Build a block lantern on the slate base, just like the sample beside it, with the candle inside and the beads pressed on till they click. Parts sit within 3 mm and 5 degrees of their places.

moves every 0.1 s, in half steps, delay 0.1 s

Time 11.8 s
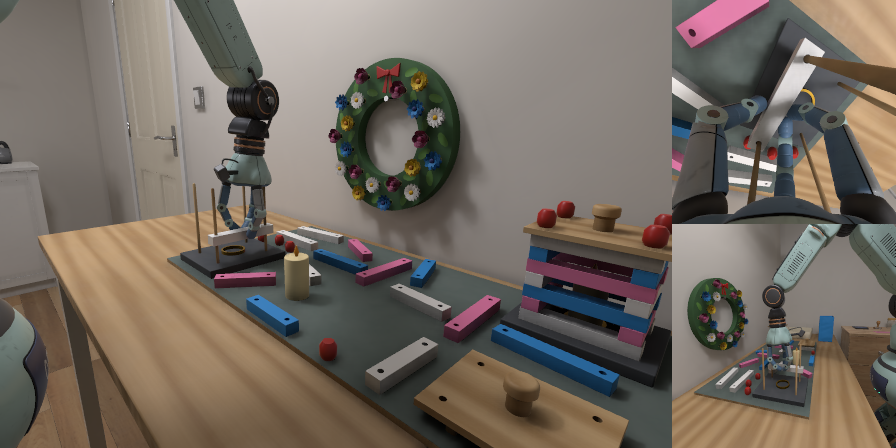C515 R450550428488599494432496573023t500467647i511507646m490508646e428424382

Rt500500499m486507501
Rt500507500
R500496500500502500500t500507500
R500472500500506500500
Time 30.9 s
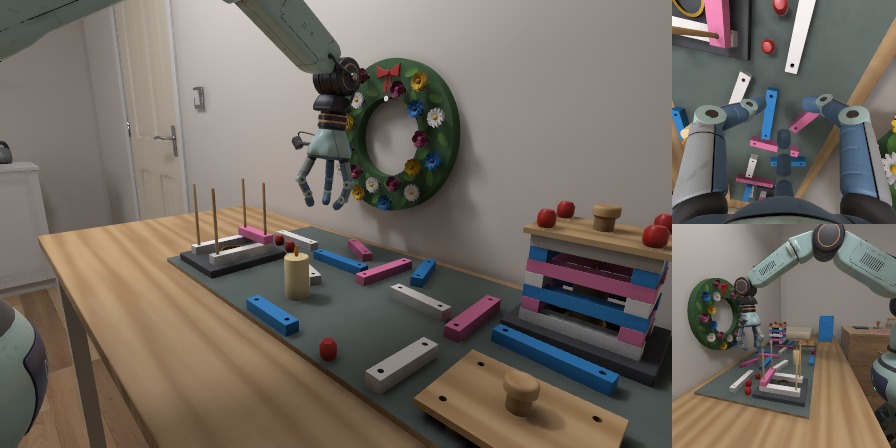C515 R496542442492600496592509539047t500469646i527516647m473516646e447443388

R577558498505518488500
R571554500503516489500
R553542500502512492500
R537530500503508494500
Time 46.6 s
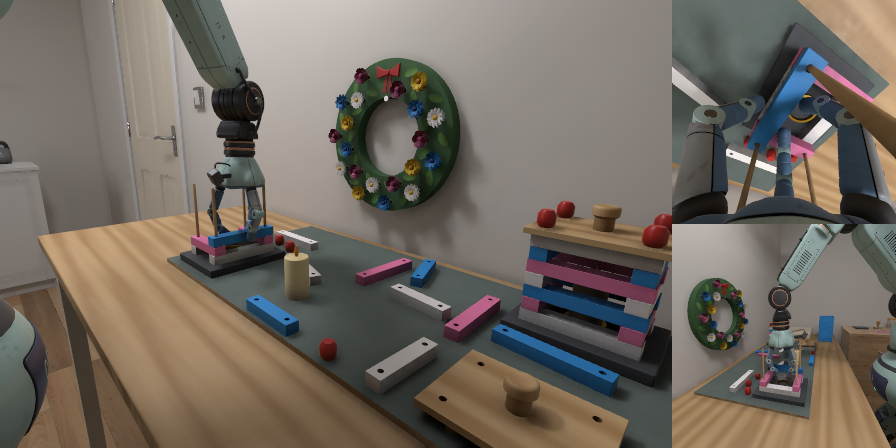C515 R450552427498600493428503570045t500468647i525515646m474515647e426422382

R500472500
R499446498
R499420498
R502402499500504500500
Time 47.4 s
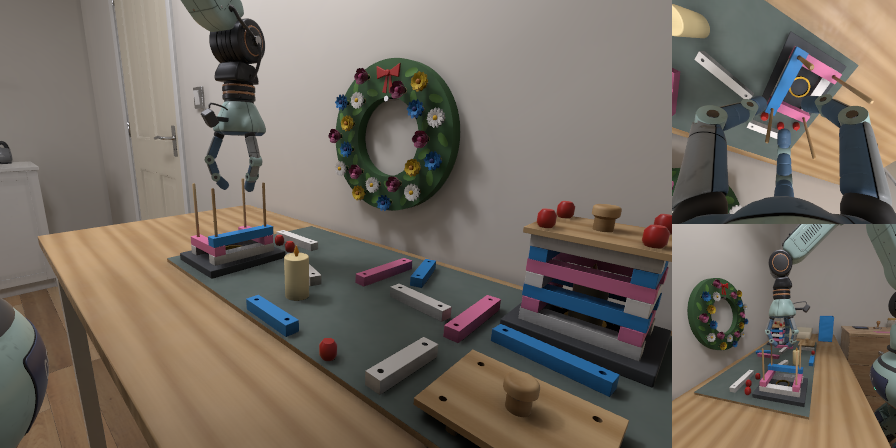C515 R453522425497600496439502580046t500469647i526516646m473515647e419410365

R581492444503532501500t500505499i495497499m506497499
R584514442503532501500t500501500i500499500m501500500
R585526439503534501500i500500501
R585530439502534499500m498501500
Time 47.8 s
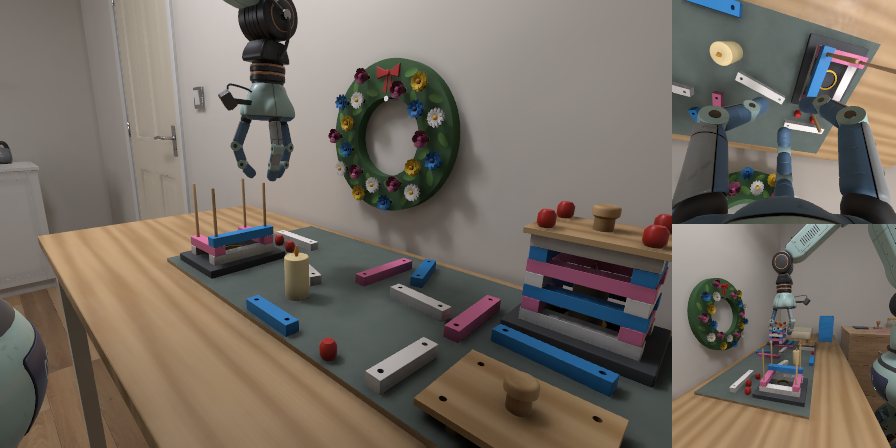C515 R471521412495600499461499592040t500472646i525514646m476514646e425410361

R583530440503534498500i500501500
R583530440503534498500
R582530441502532499500
R582530441502532499500
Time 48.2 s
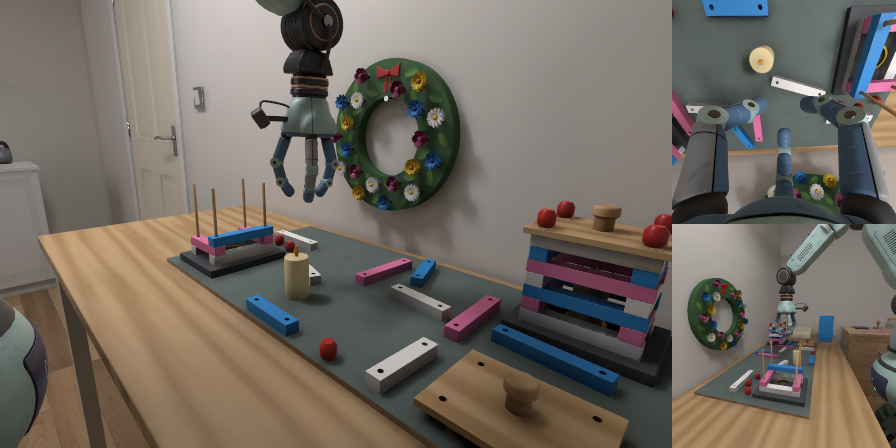C515 R489528399495600503486497599043t500470647i525515647m475515646e435414360

R583530440503534496500
R583530440503534496500
R582530441501534497500
R583530440501534497500
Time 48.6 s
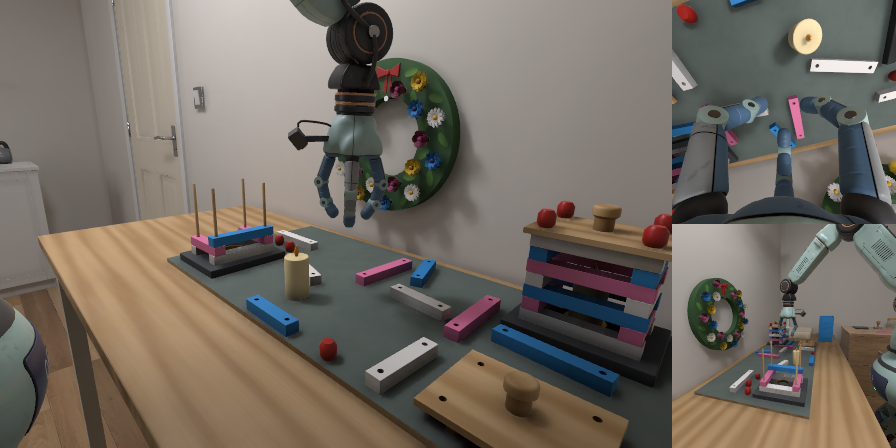C515 R507534386497600506511495599043t500470647i525515646m475515646e446420357

R582530441503532496500
R581530439503534496500
R582530441503534496500
R582530441503532496500
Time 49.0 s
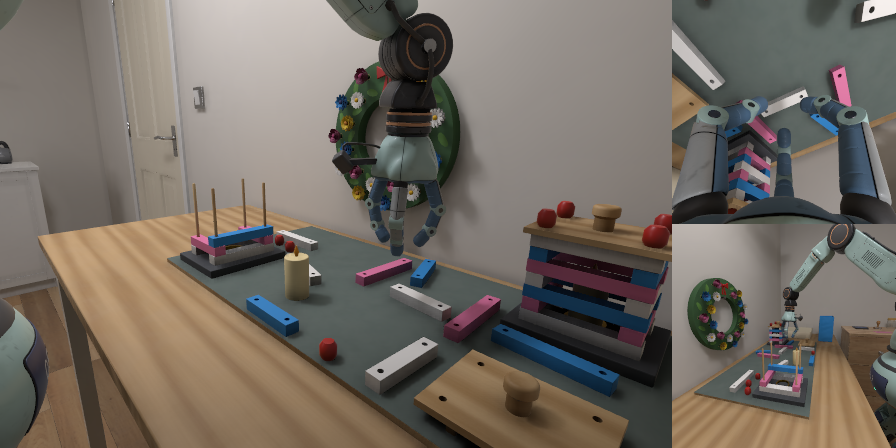C515 R525541373500600507536493593043t500470647i525515646m475515646e458429352

R582530441503532496500
R582528441503534496500
R582530441501534497500
R580530442500532496500
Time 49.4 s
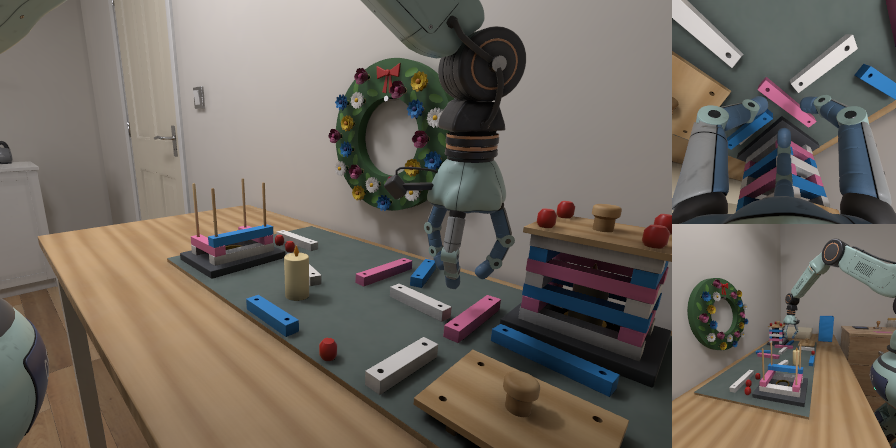C515 R543547360504600509558491581043t500470647i525515646m475515646e469441346

R578528443502532495500
R574526447502530495500
R557520459501524497500
R537514472501516497500
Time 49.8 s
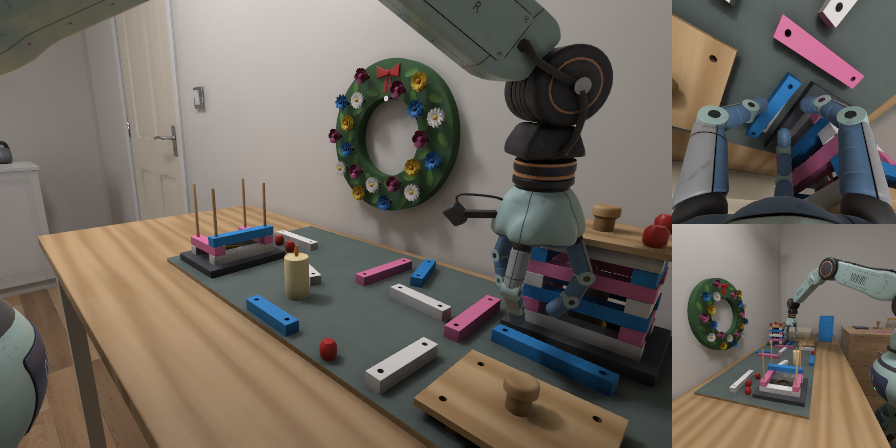C515 R559553348508599508575489565043t500470647i525515646m475515646e477454340

R518506488501508497500
R507502496
hold
hold
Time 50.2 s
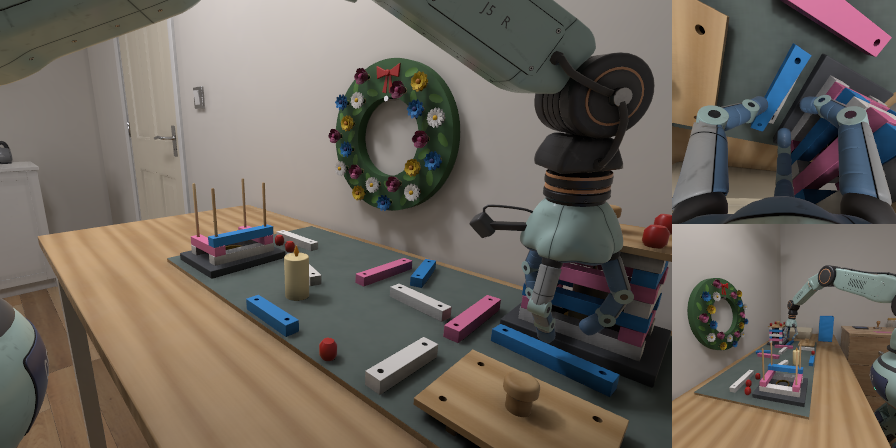C515 R563555346509599508578488561043t500470647i525515646m475515646e478456339

hold
R499528498
R498552497497502499500t500505500i496497500m504498500
R498548497
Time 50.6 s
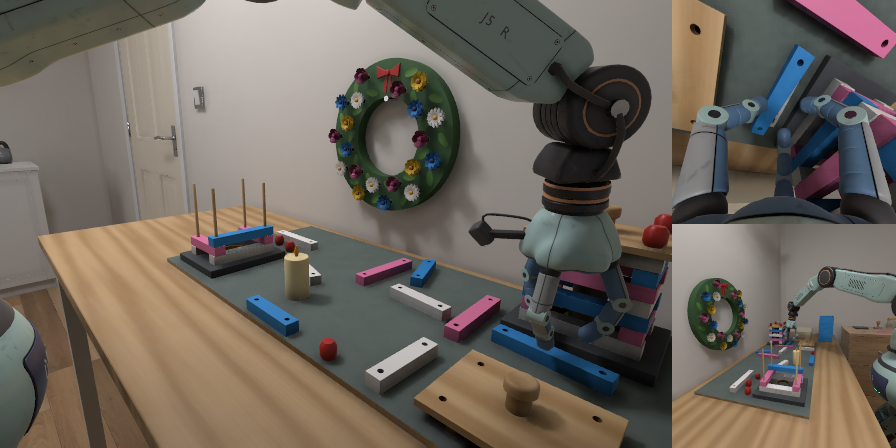C515 R563560345510599507578488561041t500471647i525515646m475515646e479459339

R499530498500500500500t500505500m504498500
R500514500t500505500i496498500m504497500
Rt500505500i496498500m504497500
R500502500t500500499i499499500m504497500
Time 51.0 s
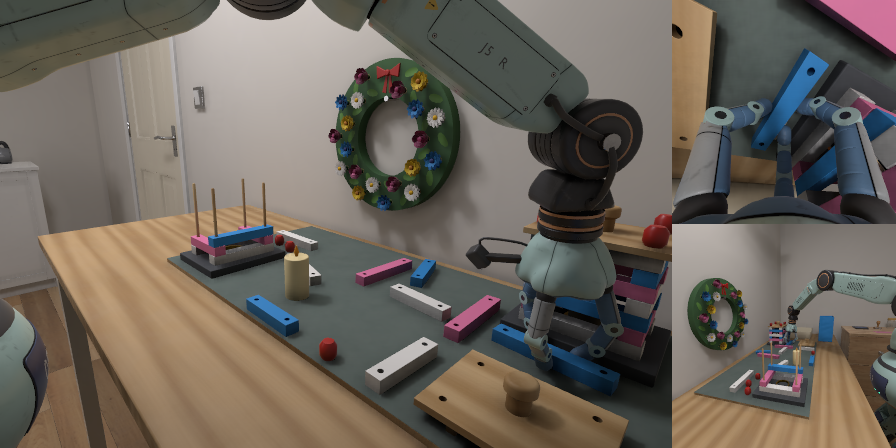C515 R563564345510599507578488561031t500476647i520512647m480512647e480461339

Rt500500499i501500500m504497500
Rm505497500
Rm502498500
Rt500503499i495497498m504497498
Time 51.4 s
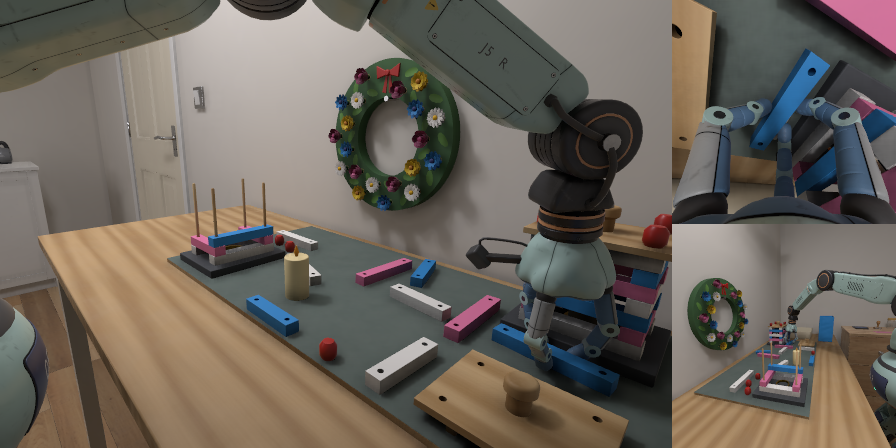C515 R563564345510599507578488561030t500476646i521513647m483511647e480461339

Rt500507497i491494496m507495495
R500496500t500507498
R499472503500504500500t500507498i495496498m505495497
R490448508500508500500i499497500m502495499
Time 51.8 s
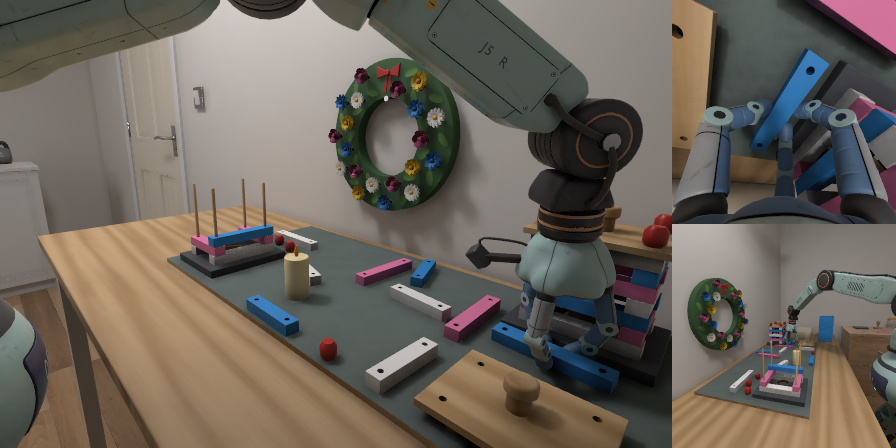C515 R563562345509599507579488560023t500476646i514510644m487510645e480460339

R463442528500516500500i497496499m504495499
R434452550500524500500m504495498
R419460564500528500500
R417468565500530500500
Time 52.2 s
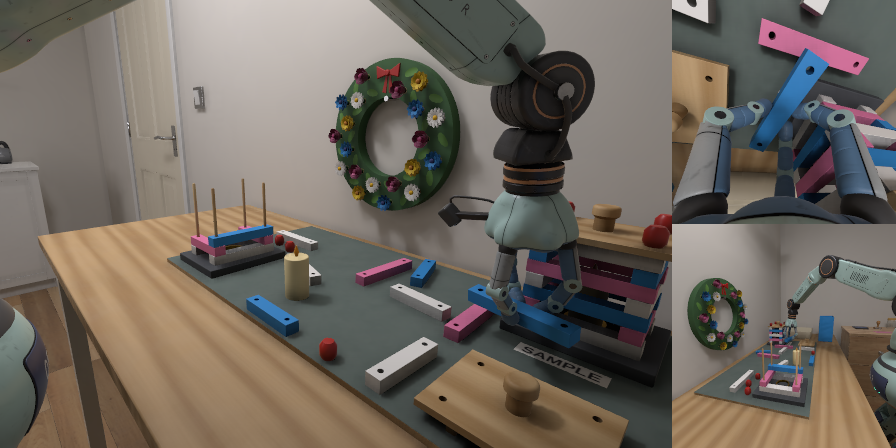C515 R550551354511599505588488546022t500476647i514510645m488510645e470443345

R417472565501528502500
R413470567501528502500
R414470564501528502500
R415470566501528502500
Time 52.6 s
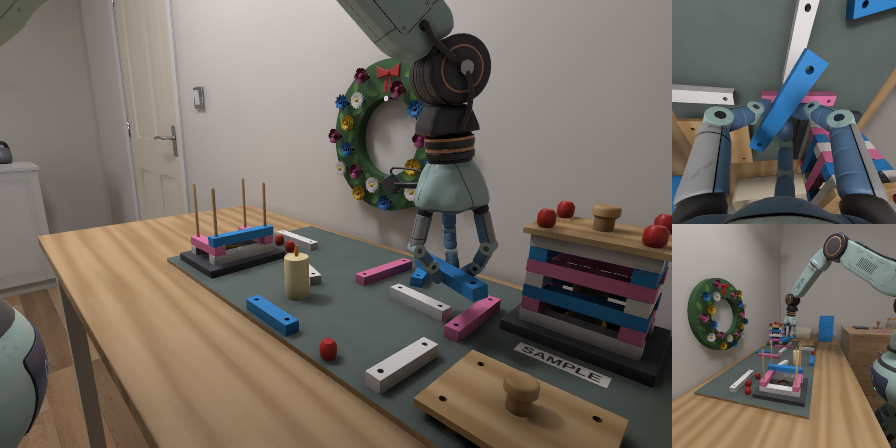C515 R532545368512599503596487526021t500476647i514510645m488510645e458429352

R415472566499528503500
R415472566499530503500
R415470566501530502500
R415470566501528502500
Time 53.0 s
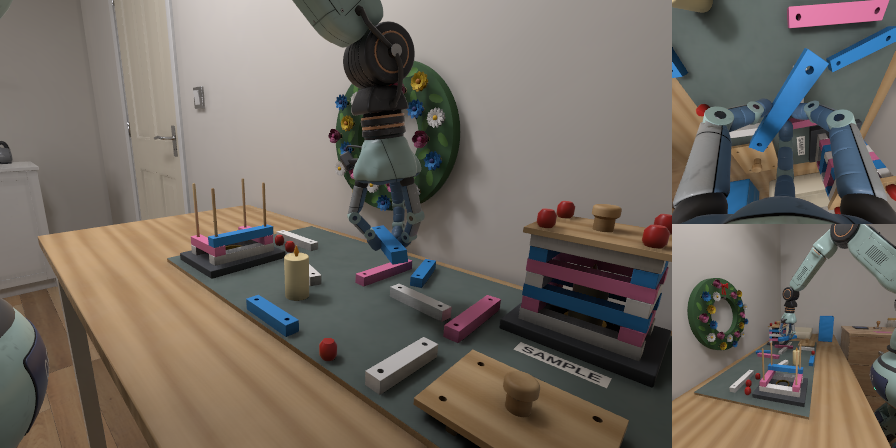C515 R513538383512599500599488505021t500476647i514510645m488510645e445420358

R414472564501528502500
R415472566501528502500
R415470566501528502500
R414470564501530502500
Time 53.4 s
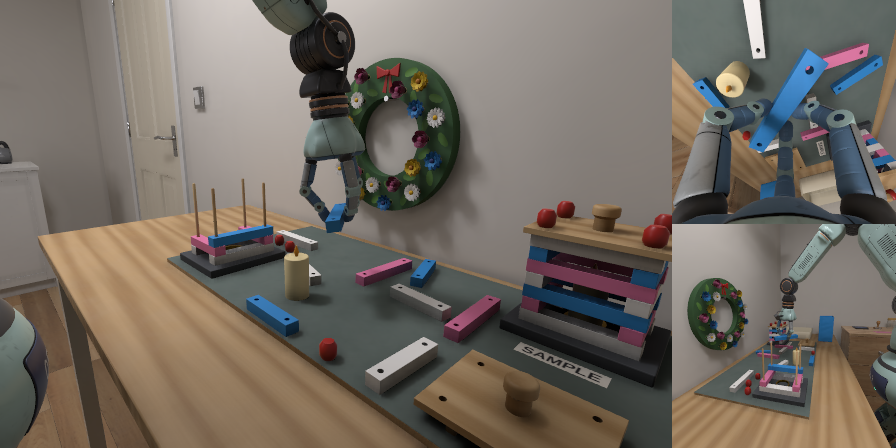C515 R495532397512599498598488484021t500476647i514510645m488510645e433414361

R415470566501530502500
R415472566501528502500
R414472564501528502500
R412470565503530501500
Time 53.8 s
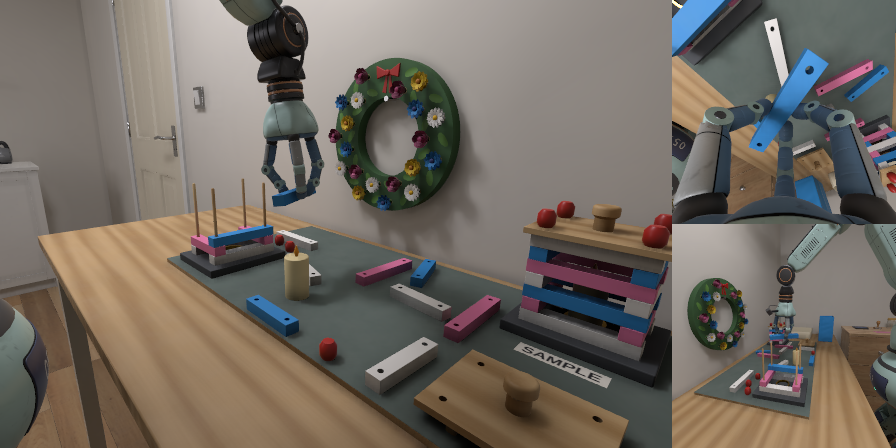C515 R476526411512599495592487463021t500476647i514510645m488510645e423410363

R415472566503530501500
R417472565501528502500
R415470566501528502500
R415472566501528502500
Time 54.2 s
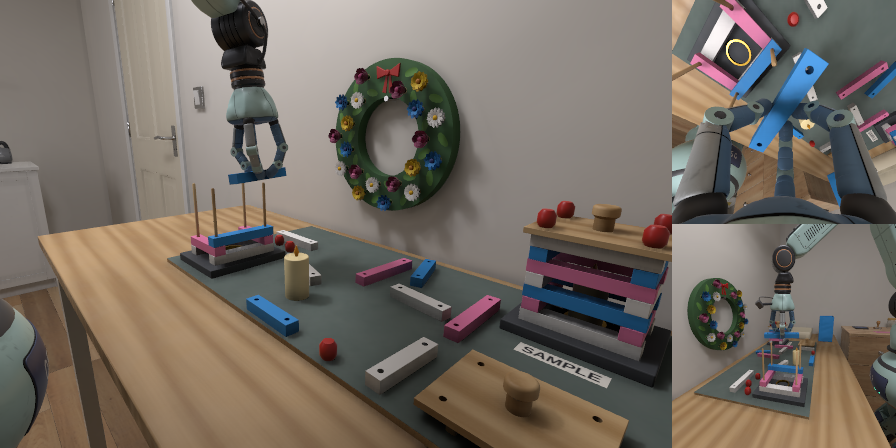C515 R457519425511599493582487444021t500476647i514510645m488510645e416409366

R418478562502528503500
R425488555502526503500
R453512535501518502500
R484532513500508500500
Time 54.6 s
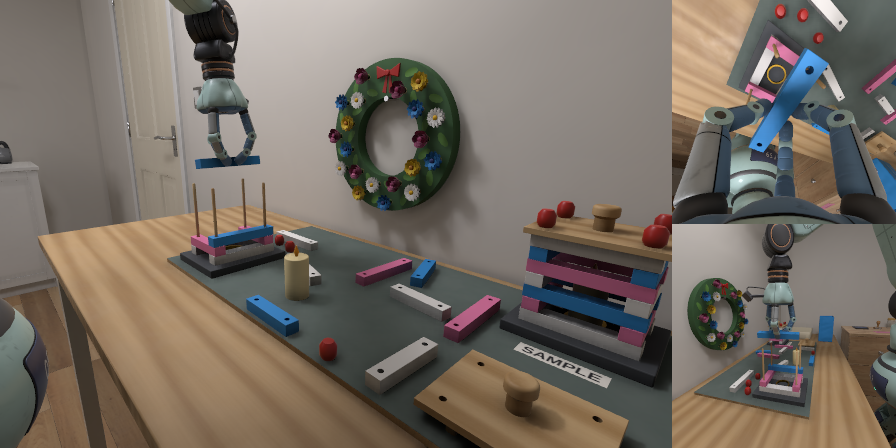C515 R442517436509599492571488430021t500476647i514510645m488510645e413411371

R498526501
R500510500
R500500500501500502500
R500500500
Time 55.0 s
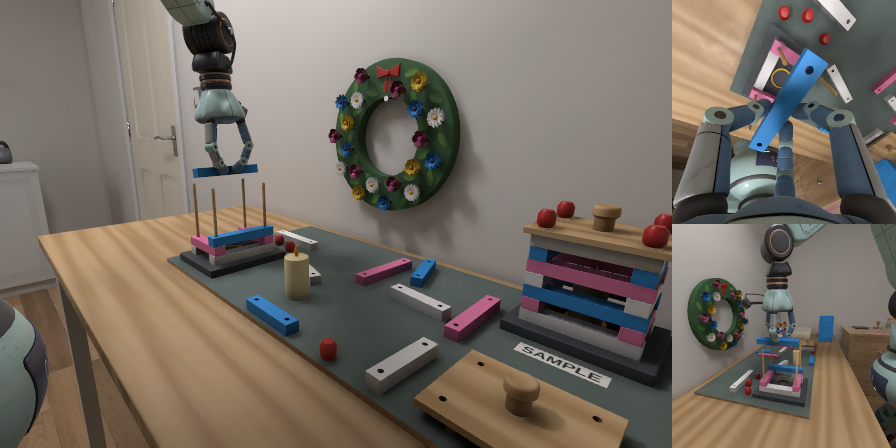C515 R442521436508599492570488429021t500476647i514510645m488510645e414412373

hold
hold
R485504502510500510500
R471512505521502521500
R479520503518502515500
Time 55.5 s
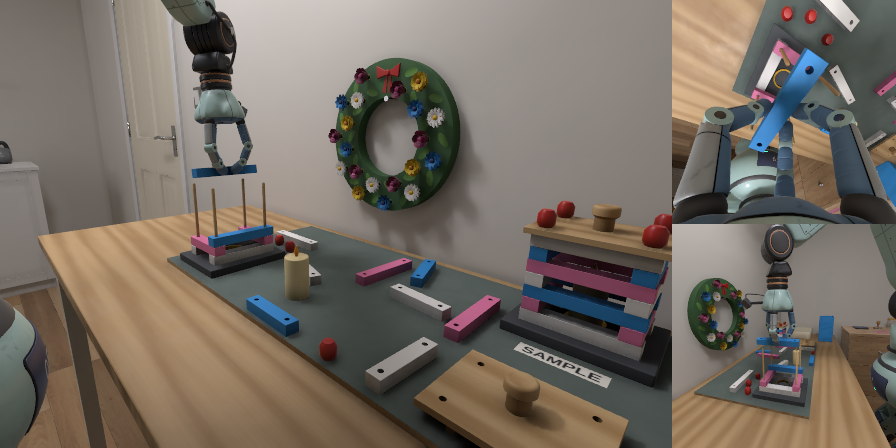C515 R440522437503600497570496429021t500476647i514510645m488510645e414411371

R494526501
R498542501
R500562500i498496498m502495498
R502580499
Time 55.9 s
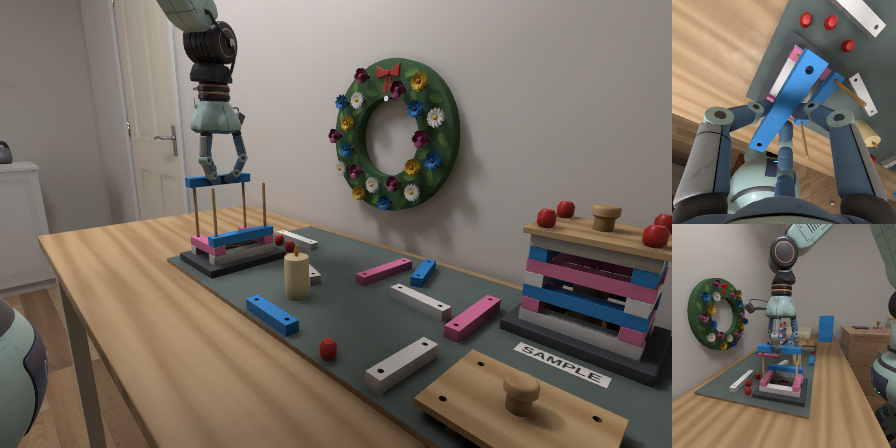C515 R438529437498600502570503428021t500476647i513510645m488510645e416413374

R500592500
R500586500
R500566500t500505498i499498499m502497499
R500540500t500502500i500499500m501499500
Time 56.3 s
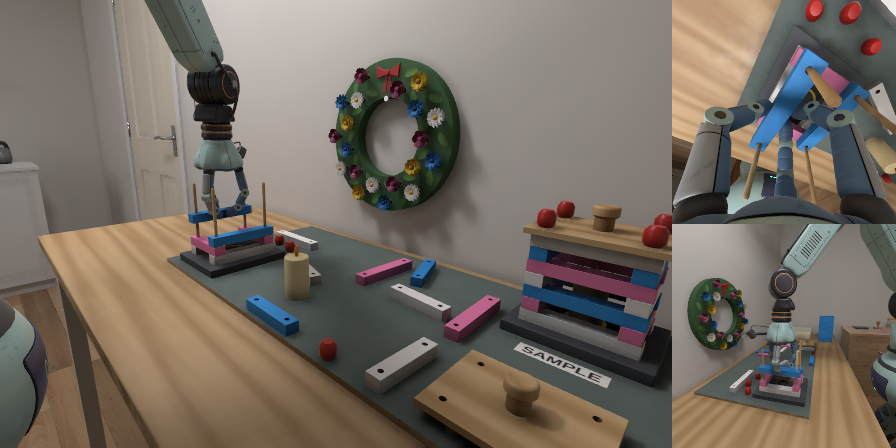C515 R438548437498600502570503428021t500476647i513510644m488510645e420420383

R500518500t500499500i501500500m499501500
R500506500t500497500i503501500m497501500
Rt500495499i505502500m495502500
Rt500492499i512505501m487505501
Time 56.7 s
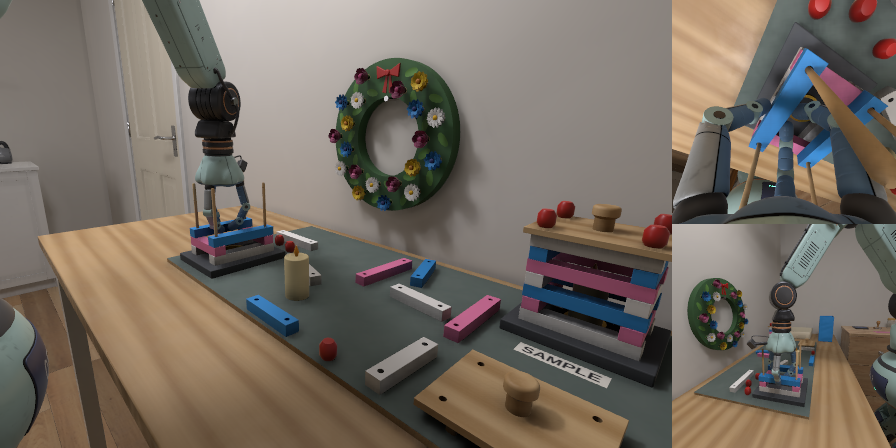C515 R438552438499600503570503428025t500473647i515511644m487511645e420422385

Rt500496500i510504502
Rt500499500m491503501
Ri504501501
R500494500
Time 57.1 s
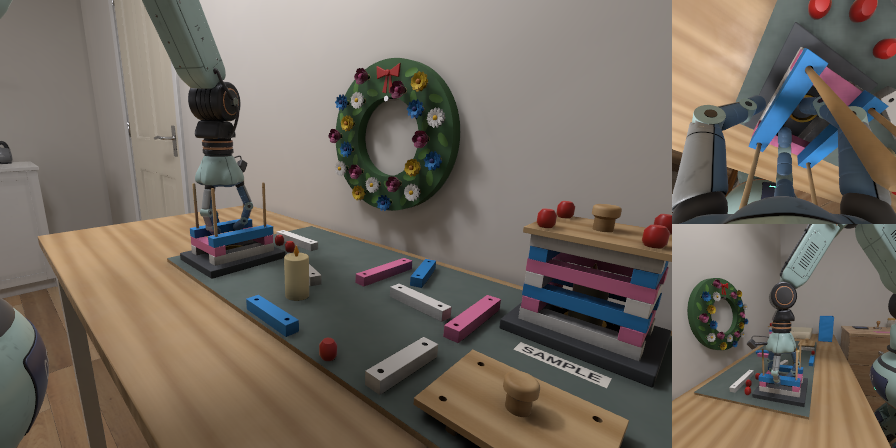C515 R438552438499600503570503428044t500468646i525515646m475515646e420422385

R500472500500502500500
R501446497500506500500i501501500
R505420493500510500500
R511406487497514499500
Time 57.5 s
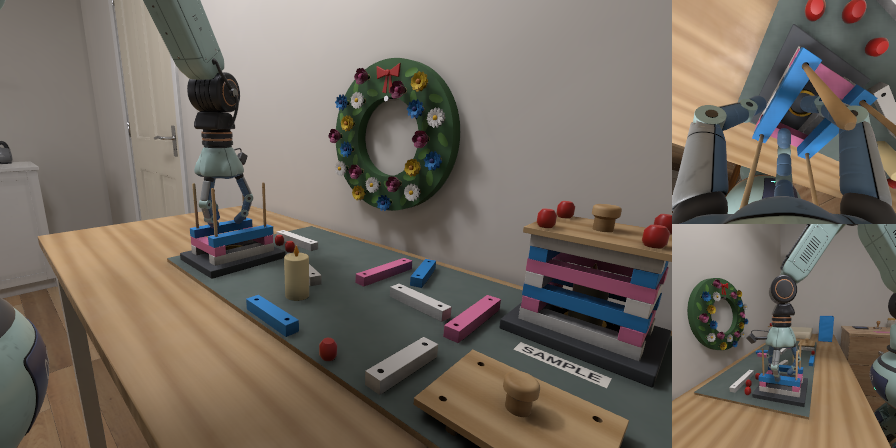C515 R438543437499600503568503426045t500469646i527515646m474515646e418416378

R525408475497518499500
R538422458498518501500t500497500i503501500m496502500
R554450440498518501500
R564480430497518499500i502501500
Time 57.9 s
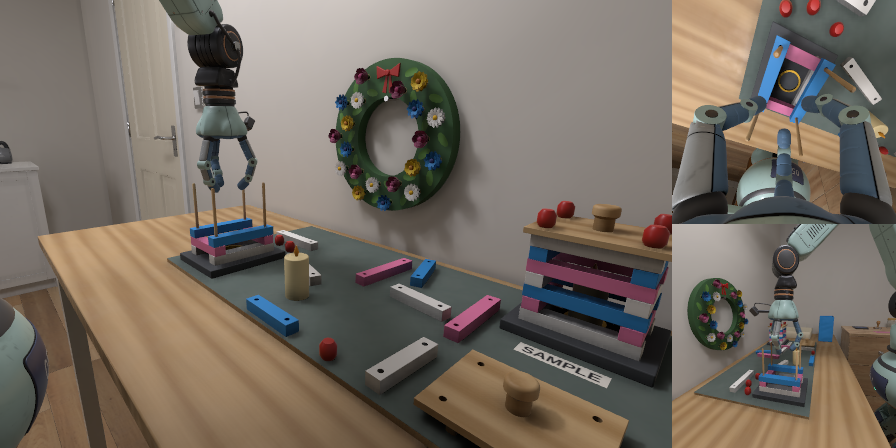C515 R444525430499600502557502418048t500467646i528516646m473516646e416409366

R569506427499518498500
R569524427499518498500
R567538426497518499500
R564544430497518499500
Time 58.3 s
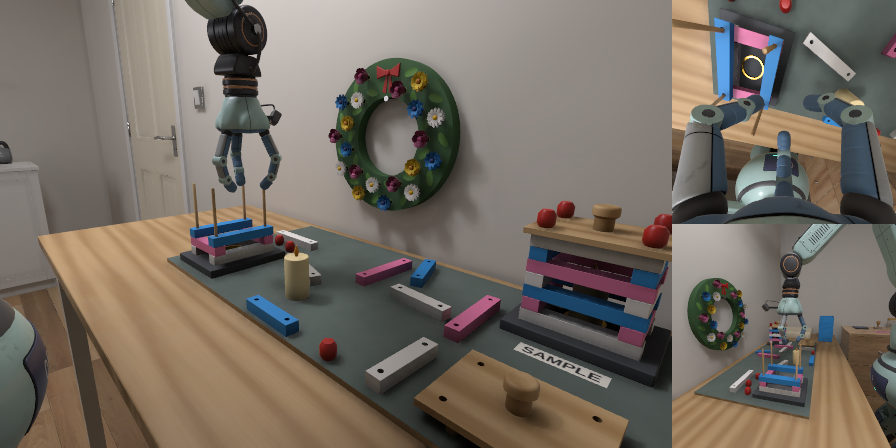C515 R459527414499600502545502411052t500466646i529517646m470517646e420408361

R565544432497518499500
R566544429497518499500
R564542430499516498500
R556540437499516498500
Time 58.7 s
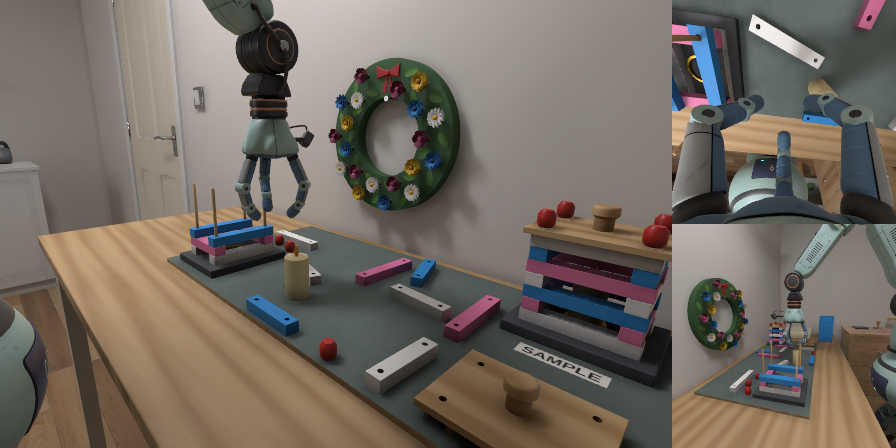C515 R473537399499600501533501406052t500466646i529517646m470517646e429411360

R543530451499512498500
R530520467499508498500
R515510482
R506504494
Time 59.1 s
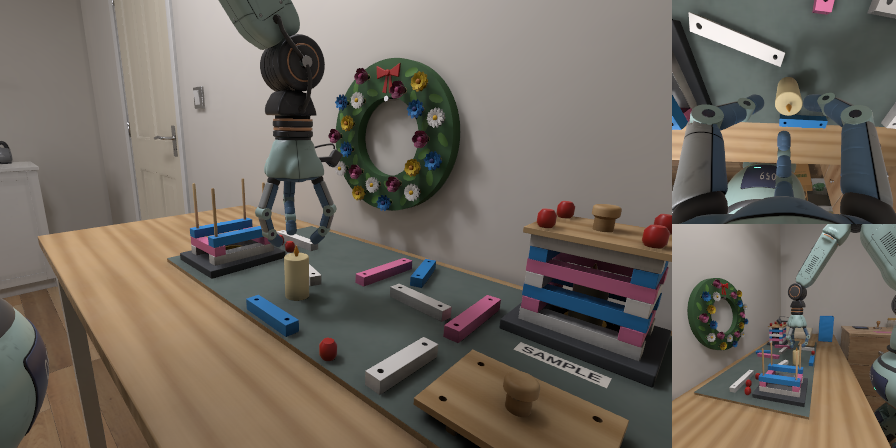C515 R481543389500600501525501403052t500466646i529517646m470517646e434414359

R500500500
hold
hold
R500500500
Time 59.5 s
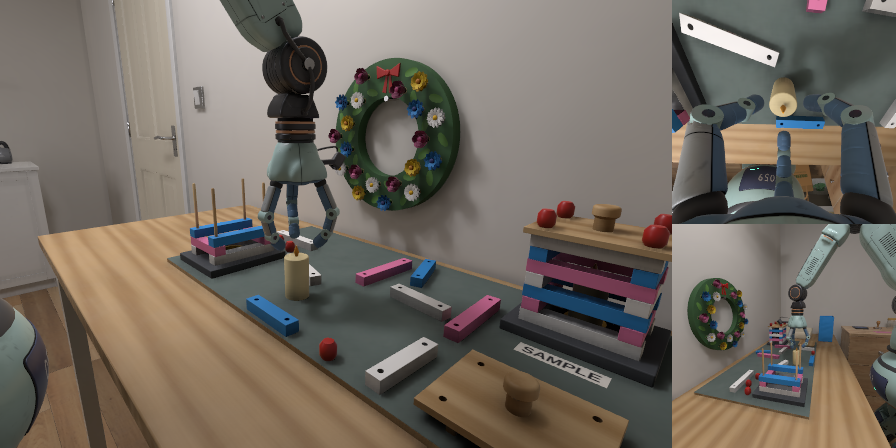C515 R482543389500600500525500403052t500466646i529517646m470517646e434414360

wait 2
R496524497
R492544498498502501500t500504500i496498500m503498500
R495542498
R497528499t500504500i496498500m503498500
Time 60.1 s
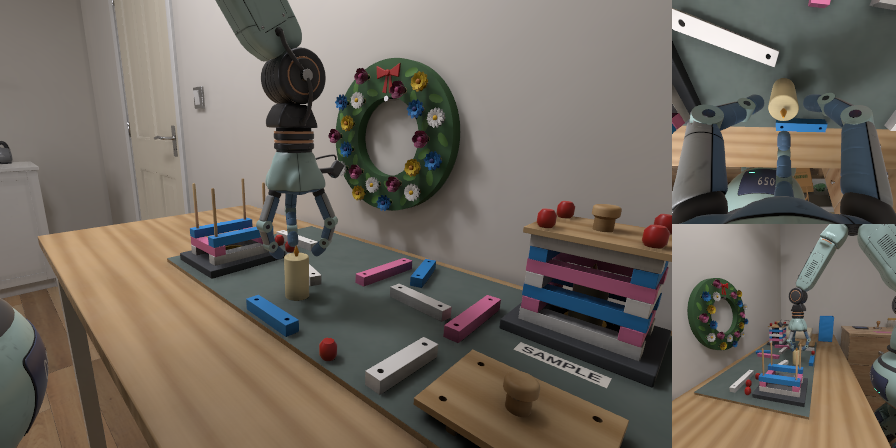C515 R481549388499600500524500403049t500468646i528516646m472516646e437417362

R499514498t500504500i496498500m503498500
Rt500504500i496498500m503498500
Rt500504500i496498500m503498500
Rt500499500i501500500m503498500
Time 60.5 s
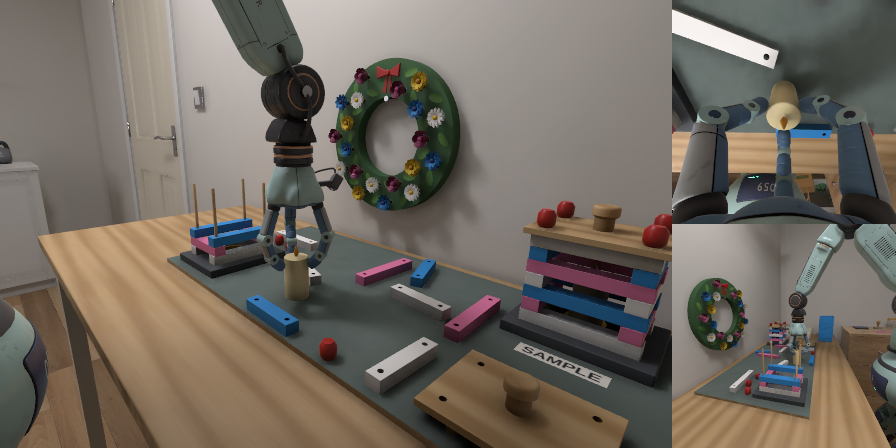C515 R480551388500600500524500403041t500472646i524514647m475515646e438418363

Rt500499500i501500500m503498501
Rm503498501
R500496500m504498500
R498474501m505497500
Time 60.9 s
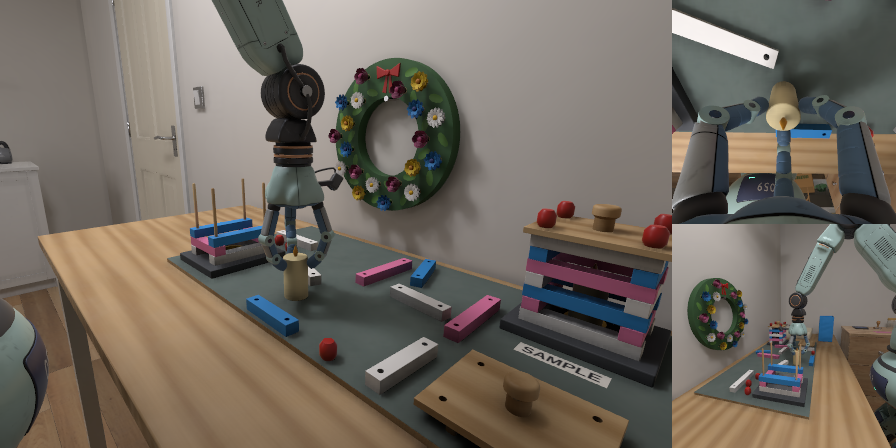C515 R480551388500600500524500403039t500471647i524514647m478512647e438417363

R497450504m505497500
R486432517t500503499i496498499m503498498
R472426532t500508498i491495497m507496496
R455440550500500500500t500504500i496498500m505498500
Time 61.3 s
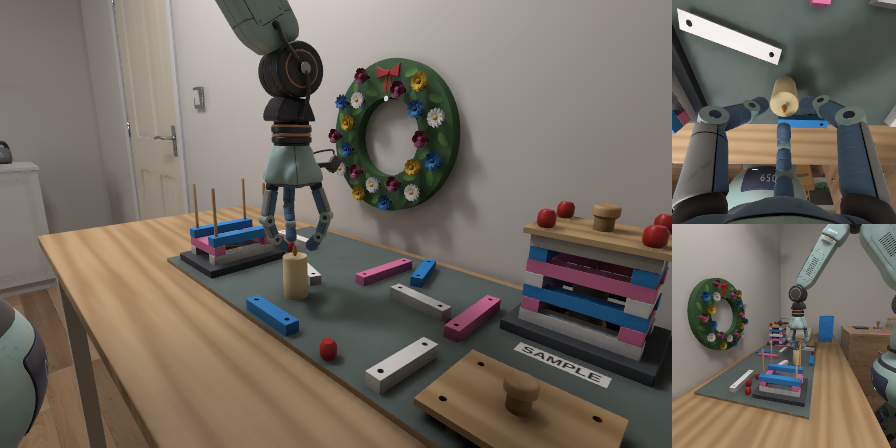C515 R478540391500600500524500403033t500473646i523513646m483510646e429411359

R443460566t500503501i497498501m502499502
R438472573t500502501i499499501m501500502
R438476573t500504500i497498500m504498500
R438476573t500505500i496498500m505497500
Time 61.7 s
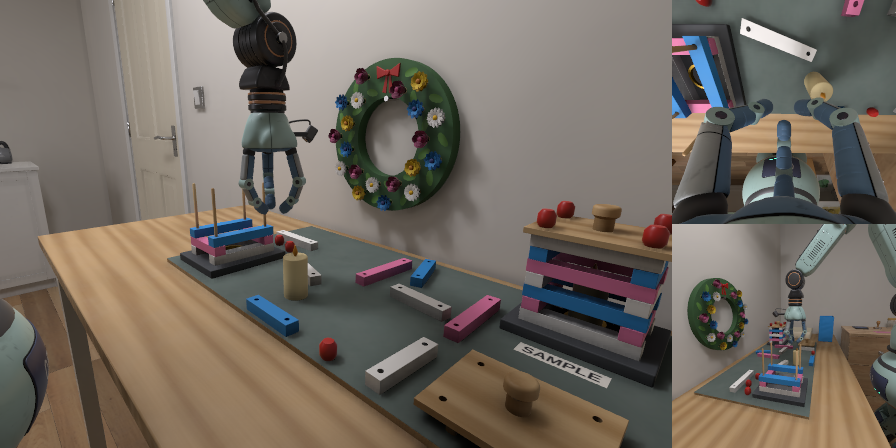C515 R468531403500600499524499403024t500477647i519511647m486508647e423409360

R436476574t500505500i496498500
R436476574t500504500i496498500m504497500
R435482573t500505500i496498500m505497500
R439502571t500505500i496498500m505497500
